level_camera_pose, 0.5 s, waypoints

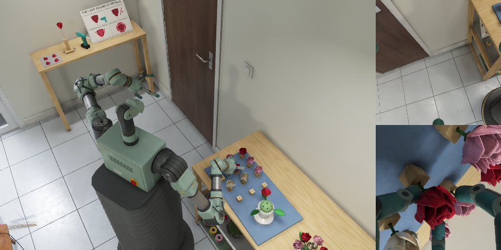R 239 1629 1125, 56 71 44, 56 -71 44, 45, tips 0 -31 147, 26 15 146, -27 15 146. L -261 1216 1379, 63 69 36, 60 -13 -79, 142, tips 0 82 147, 71 -41 147, -71 -41 147. Base. Camera 1708, -3 74 67, 100 4 0
R560907531556571544556429544045t500500500i500500500m500500500 L435804595563569536560487421142t500500500i500500500m500500500 B500500500

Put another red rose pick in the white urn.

R560903531556571544556429544042t500501500i499499499m501499500
